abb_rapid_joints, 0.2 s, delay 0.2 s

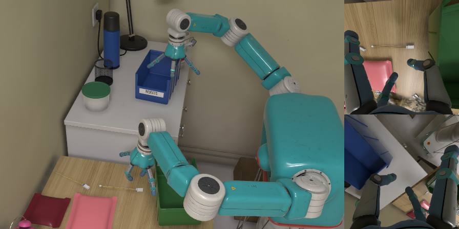R joints 122 60 -84 75 -63 106 134, 514 -246 290, 0 0 -100, 0 100 0, 31, tips 0 -24 124, 96 0 109, 0 21 124, -96 0 109. L joints 98 44 -73 82 -92 88 -76, 579 146 100, 19 2 -98, -68 -72 -15, 32, tips 0 25 123, 96 0 108, 0 -20 123, -96 0 108. Torso joints 265. Camera 439 1081 1068, 4 -80 -59, -99 -11 9
T_ROB_R: MoveAbsJ [122.0,60.2,-83.6,75.4,-63.2,105.6,133.8], vmax, fine, tool0;
T_ROB_R: g_MoveTo 31.0;
T_ROB_R: Set_thumb [0.0,-23.7,123.5];
T_ROB_R: Set_index [96.0,0.0,108.8];
T_ROB_R: Set_middle [0.0,20.7,123.8];
T_ROB_R: Set_ring [-96.0,0.0,108.8];
T_ROB_L: MoveAbsJ [98.0,44.2,-73.2,82.0,-92.4,87.9,-75.5], vmax, fine, tool0;
T_ROB_L: g_MoveTo 31.8;
T_ROB_L: Set_thumb [0.0,24.8,123.1];
T_ROB_L: Set_index [96.1,0.0,108.2];
T_ROB_L: Set_middle [0.0,-20.5,123.0];
T_ROB_L: Set_ring [-96.1,0.0,108.2];
Set_torso [264.9];

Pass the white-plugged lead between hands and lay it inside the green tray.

T_ROB_R: g_MoveTo 16.7;
T_ROB_R: Set_thumb [0.0,-15.7,121.4];
T_ROB_R: Set_index [94.8,0.0,109.0];
T_ROB_R: Set_middle [0.0,11.1,120.0];
T_ROB_R: Set_ring [-94.8,0.0,109.0];
T_ROB_L: MoveAbsJ [94.5,42.0,-75.0,80.8,-96.0,83.4,-77.3], vmax, fine, tool0;
T_ROB_L: g_MoveTo 22.2;
T_ROB_L: Set_thumb [0.0,18.2,121.8];
T_ROB_L: Set_index [95.6,0.0,108.7];
T_ROB_L: Set_middle [0.0,-14.7,121.2];
T_ROB_L: Set_ring [-95.6,0.0,108.7];
